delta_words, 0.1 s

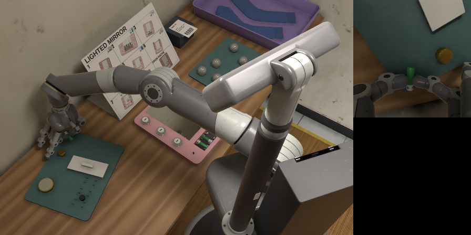R -435 1251 803, -8 99 -7, -75 -11 -66, 6, tips 0 -19 158, 30 106 171, 0 11 160, -30 103 172. Base. Camera 1270, 0 81 58, 100 0 0

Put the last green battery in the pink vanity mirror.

R right 1 up 14 close 6t500502499i500505496m500496498r500497501
